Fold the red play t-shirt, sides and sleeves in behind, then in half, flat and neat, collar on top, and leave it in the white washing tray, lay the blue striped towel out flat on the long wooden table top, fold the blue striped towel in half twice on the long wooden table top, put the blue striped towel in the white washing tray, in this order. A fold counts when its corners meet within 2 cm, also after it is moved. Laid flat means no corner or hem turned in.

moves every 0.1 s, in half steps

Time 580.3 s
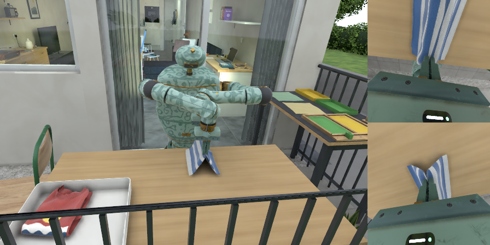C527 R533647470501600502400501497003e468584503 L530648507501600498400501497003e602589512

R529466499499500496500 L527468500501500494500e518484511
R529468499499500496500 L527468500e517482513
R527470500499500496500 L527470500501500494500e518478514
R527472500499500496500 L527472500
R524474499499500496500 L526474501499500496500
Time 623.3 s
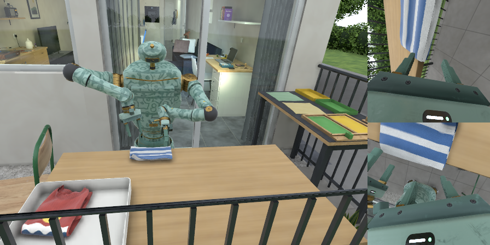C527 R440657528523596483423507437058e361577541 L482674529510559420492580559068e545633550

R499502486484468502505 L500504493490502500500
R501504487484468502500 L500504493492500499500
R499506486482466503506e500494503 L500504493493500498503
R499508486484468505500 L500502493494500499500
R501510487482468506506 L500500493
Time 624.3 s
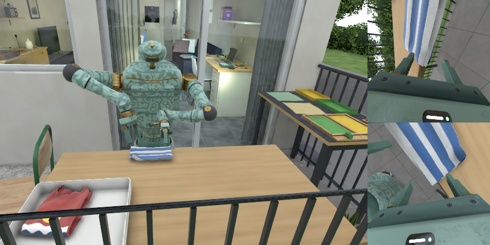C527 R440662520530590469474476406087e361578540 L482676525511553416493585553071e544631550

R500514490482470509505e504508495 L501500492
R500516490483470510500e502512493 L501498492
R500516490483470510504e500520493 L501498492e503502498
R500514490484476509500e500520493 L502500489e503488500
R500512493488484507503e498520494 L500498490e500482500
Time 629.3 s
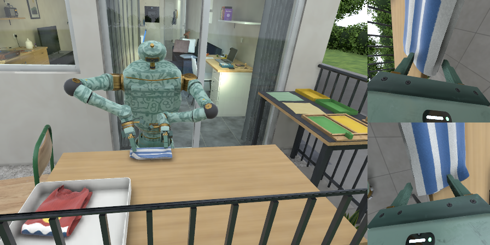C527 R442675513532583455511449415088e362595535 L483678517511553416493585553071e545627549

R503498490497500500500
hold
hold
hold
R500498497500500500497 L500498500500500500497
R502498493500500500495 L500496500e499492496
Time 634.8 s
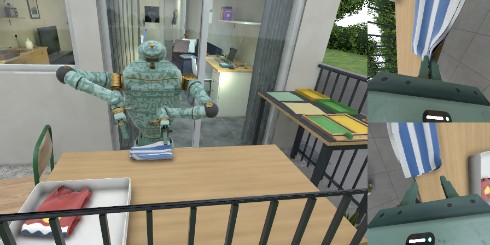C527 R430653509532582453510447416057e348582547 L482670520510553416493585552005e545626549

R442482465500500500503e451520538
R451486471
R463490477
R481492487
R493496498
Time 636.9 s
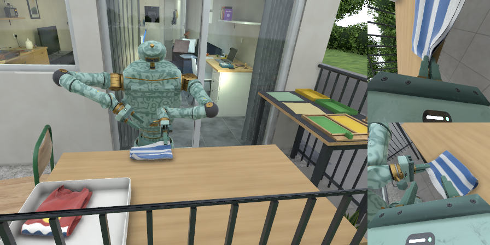C527 R450642526581558489479511403060e340588553 L482670520510553416493585552005e545626549

R549434506555534443500e499516496
R538432487556540444500
R523438471557546446500e496514498
R511448455558550450500e499516496
R496464441558554455500
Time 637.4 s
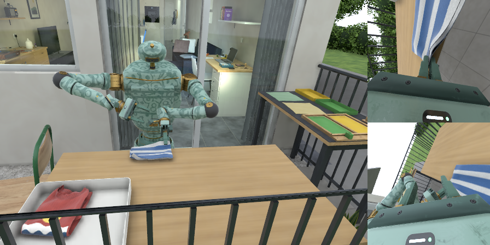C527 R458625519594520472467574441060e340591551 L482670520511553416493585552005e545626549

R480482433556556459500
R466500430554560465500
R455518436553560474500
R447534442552558479500e500512497
R440546452547556486500
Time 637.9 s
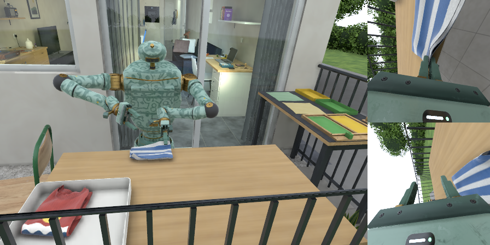C527 R447628502573521435475597502060e340594551 L482670520510553416493585552005e545626549

R436556463543554491500
R438560476541550495500
R441560487536546498500
R443556497531540502500e500510497
R448550503530534503500e502510499
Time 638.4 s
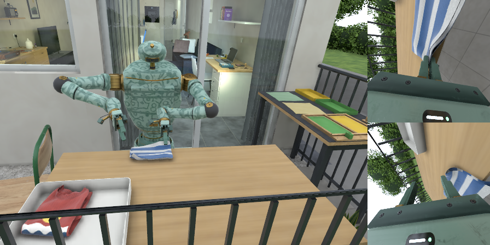C527 R431644497543544421487589543060e340597550 L482670520510553416493585552005e545626549

R456542508526528505500e503506498
R463536510520524507500
R471528511514518505500
R480520510510512503500
R489510505507506502500
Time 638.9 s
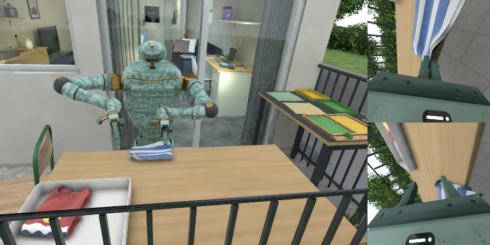C527 R423652499528557423493581558060e340598550 L482670520510553416493585552005e545626549

hold
hold
R504504509500500500505
R507510517500500500510
R512516523
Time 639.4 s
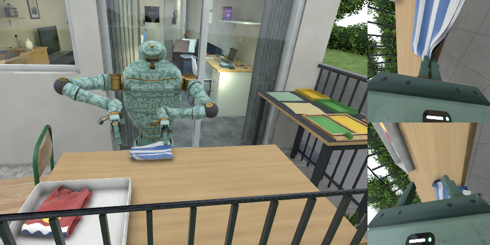C527 R424654501527558423492581559070e341599549 L482670520511553416493585552005e545626549

R515520527500500500505
R517524530
R517526530500500500505
R513526525
R511526519
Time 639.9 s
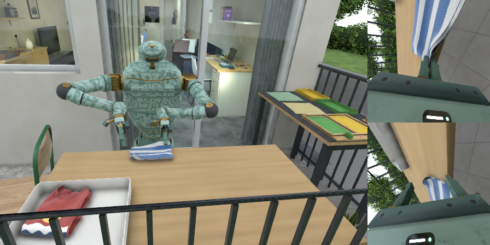C527 R428661508527558423493581559080e345604545 L482670520510553416493585552005e545626549

R511530515
R507532510
R506532508
R505532506500500500504e516518491
R506532505
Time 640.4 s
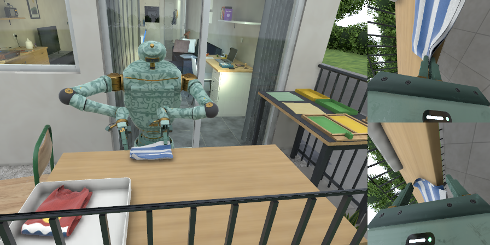C527 R430670510527558423493581559084e349610542 L482670520511553416493585552005e545626549

R506532505
R504528505
R502520503
hold
hold
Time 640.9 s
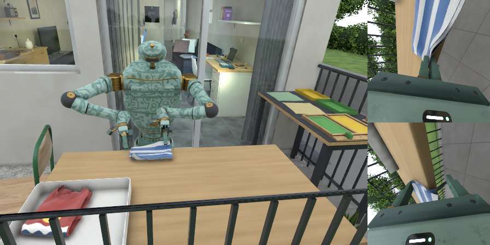C527 R431675511527558423493581559084e351615541 L482670520510553416493585552005e545626549

hold
R514500502497500500500
R530500503
R542500504496500501500e547516473
R551498505494500499497e556518471
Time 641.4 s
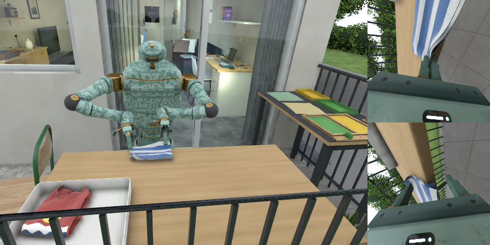C527 R438675511527556422493582557084e357617537 L482670520511553416493585552005e545626549

R558498505494500499500
R559498506494500499500
R556498506
R552500507496500498500e554520485
R539500506
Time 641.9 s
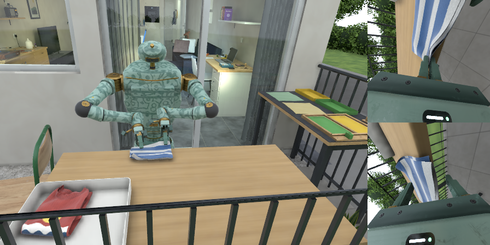C527 R452675512527553420494584553081e372624532 L482670520511553416493585552005e545626549

R529496506497500500492
R516494505
R509492506500500500494
R505488506
R504486505500500500493
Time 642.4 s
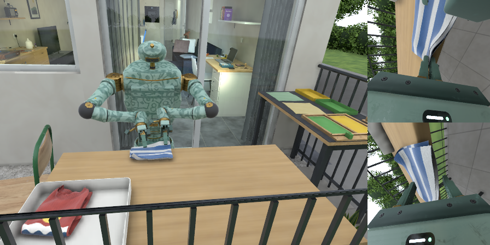C527 R456673513527552419494585553060e377626531 L482670520510553416493585552005e545626549

R504486505
R502488503
hold
hold
R501498502
hold
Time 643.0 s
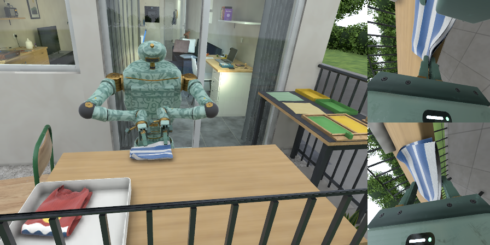C527 R456672514527552419494585553060e377625531 L482670520510553416493585552005e545626549

R500498503500500500494
R498496501
R500492503500500500494
R500490503
R500488503500500500494
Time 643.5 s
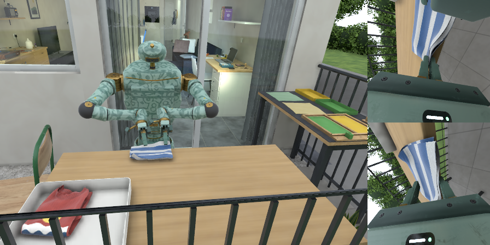C527 R456670514527552419494585553042e377625531 L482670520510553416493585552005e545626549

R500488503
R500490503500500500496
R498490501
R499490498500500500496
R499492498
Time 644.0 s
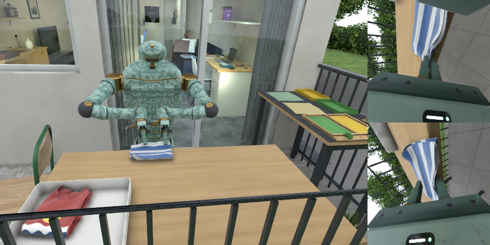C527 R456668514527553419494585553034e376624531 L482670520510553416493585552005e545626549

R498494497500500500496e500488497
R498494497
R499496498
hold
hold
R496498498
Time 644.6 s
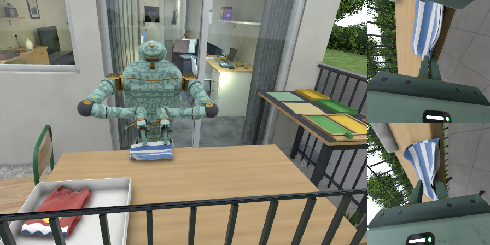C527 R455667514527553419494585553030e376622530 L482670520510553416493585552005e545626549

R492498496
R489500495
R486500495
R485500493
R485500493
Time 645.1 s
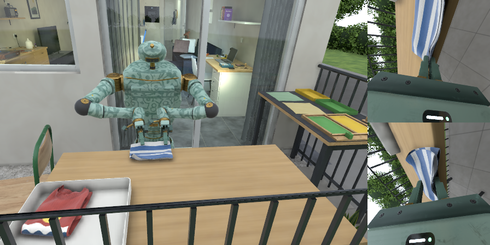C527 R452667512527552419494585553030e372621531 L482670520510553416493585552005e545626549

R485502493
R484502495500500500497
R482500493
R482500496
R481500494
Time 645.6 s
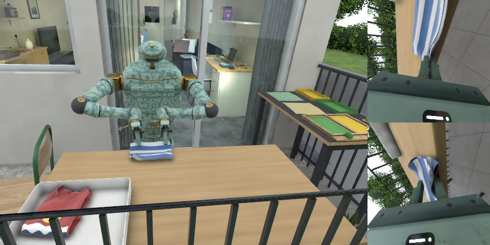C527 R448668510527553419494585553027e367619532 L482670520510553416493585552005e545626549

R481500494
R479500495e482488506
R482500496e484488505 Le498494497
R485498496
R489498498
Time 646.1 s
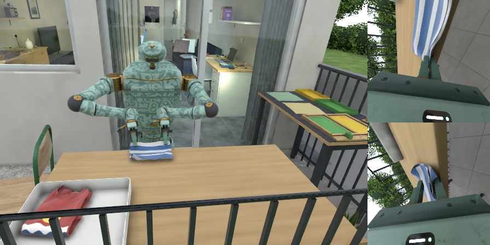C527 R443668509527552419494585553027e362617534 L482670520510553416493585552005e545625548

R493500500
hold
hold
hold
R501500502498500501492
R501502504498500501485
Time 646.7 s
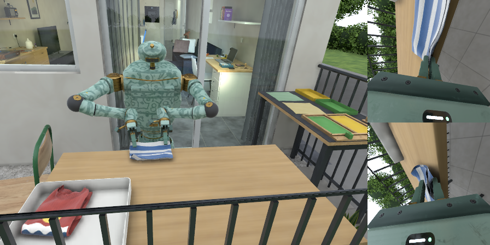C527 R443668509527552419493585552012e362617535 L482670520510553416493585552005e545626548

R499504506500500500500
R499504506500500500494
R500502503500500500496
R500502503
R500502503500500500495
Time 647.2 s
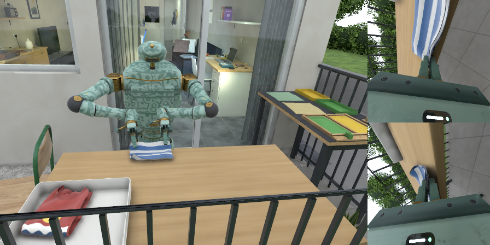C527 R442669510527552419493585553005e362618535 L482670520510553416493585552005e545626548

hold
hold
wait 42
R500492497 L499490496
R501484492503500500500 L501482487503500500500
R502476486504500499500 L503474483506500501500
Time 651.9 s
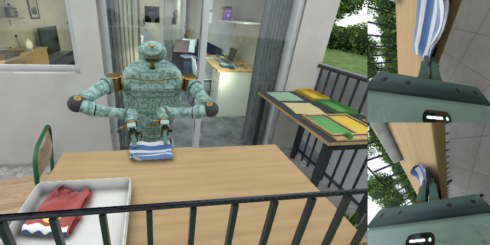C527 R443668509527553420493584553004e361617535 L482668519510554416493584553005e546624548

R501472482504500499500 L503468478
R500468480506500501500 L502466476503500500500
R502466479506500501500e497460500 L503464473506500501500
R503464478506500501500e497458500 L501462472506500501500
R503462478506500501500e496462501 L501460472506500501500
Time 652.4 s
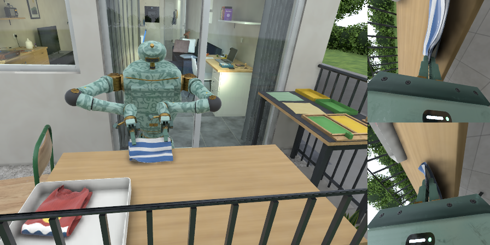C527 R443659503527557422493582557004e360608535 L483659512510558419493582557005e548615548

R501464477506500501500e494466502 L501460472506500501500
R498462474506500501500e494466505 L502458469506500501500
R500460473506500501500e496464505 L502456469506500501500
R501458472507500500500 L502454466506500501500
R500458470508500501500 L502454466507500500500
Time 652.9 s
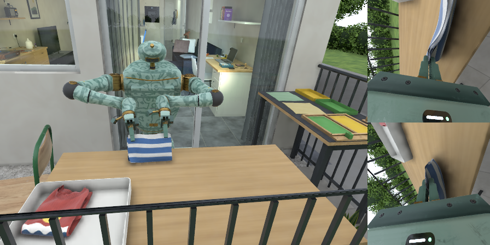C527 R443649496527561426492578562004e359598536 L483648503510562422492578562005e550607548

R499456468508500501500 L501452464507500500500
R500456470507500500500 L501454467506500501500
R500456470506500501500 L501456467507500502500
R500458470506500501500 L501456464507500502500
R501458467507500500500 L501458464506500501500
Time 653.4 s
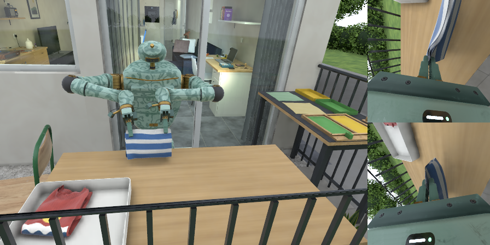C527 R444638488526566430492574567004e359591537 L484637494509568427491574567005e550600548

R500458466507500500500 L500456463506500501500
R500458466506500501500 L500456463506500501500
R498458467506500501500 L501458464506500501500
R498460467506500501500 L501460464506500501500
R499462468506500501500 L501462467506500501500
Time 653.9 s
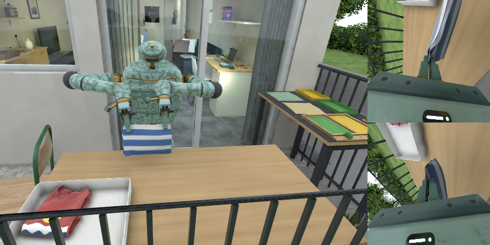C527 R443628479526570434491570571004e361586537 L484627484509571431491570571005e547595547

R500468473506500501500 L499466471504500499500
R499472478 L499470476503500500500
R498478484503500500500 L500478483503500500500
R498486491 L500488493
hold
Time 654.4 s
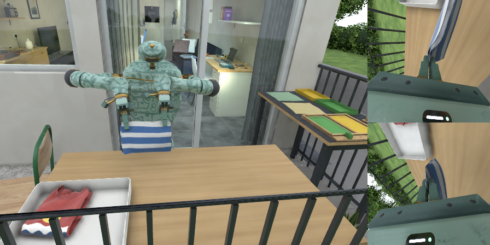C527 R443621473526573437491567574004e363583537 L484619478508574433491567574005e543593546

hold
hold
hold
hold
hold
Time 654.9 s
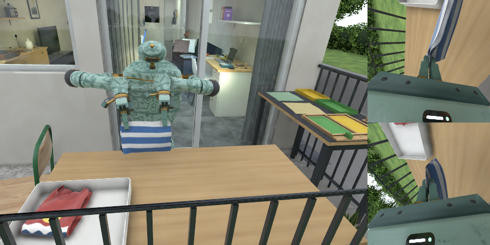C527 R443621472526573437491567574004e363583537 L484619478508574433491567573005e543593546

hold
hold
hold
B501499500
B502499500
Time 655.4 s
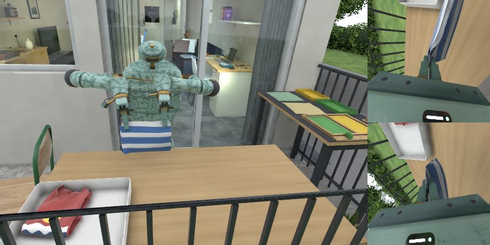C527 R443621472525573437491567574004e363583537 L484619478508574433491567573005e543593546

B503498500
B505497500
B506496500
B507495500
B508495500
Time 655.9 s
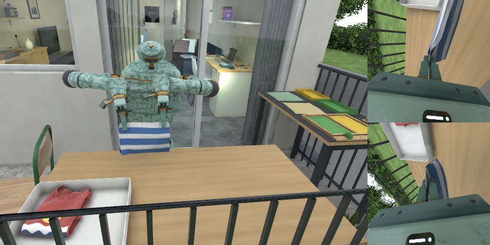C527 R442621470525573437491567574004e362583534 L482619475508574433491567573005e541593543

B509494501
B510493501
B512492500
B513492500
B514491500
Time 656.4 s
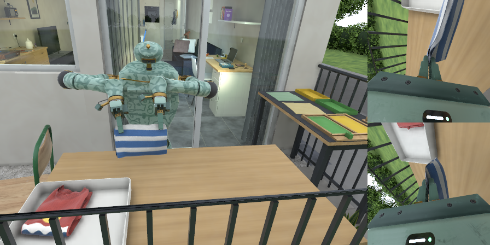C527 R439621463526573437491567574004e359583527 L479619468509574433491567573005e539593537

B515490500
B515490500
B516490501
B517489501
B518488500
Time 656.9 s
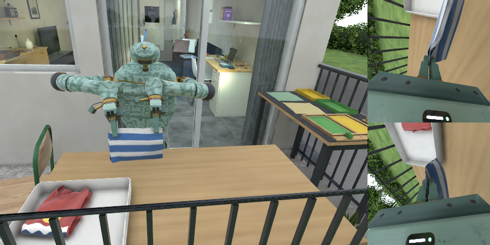C527 R435621454526573437490567574004e355583518 L475619460509574433490567573005e534593528

B518488500
B519488500
B520487501
B520487501
B520487501
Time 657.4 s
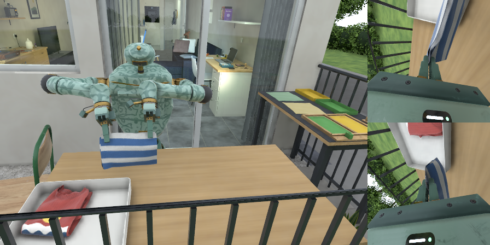C527 R429621443526573437490567574004e349583507 L470619448509574433490567573005e529593517

B520487500
B521486500
B521486500
B521487501
B520487501
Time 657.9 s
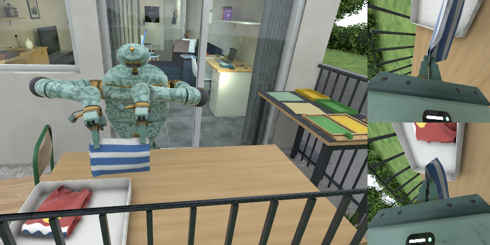C527 R424621431526573437490567574004e344583495 L464619436509574433490567573005e523593505

B520487500
B520487500
B520487500
B520487501
B519487501
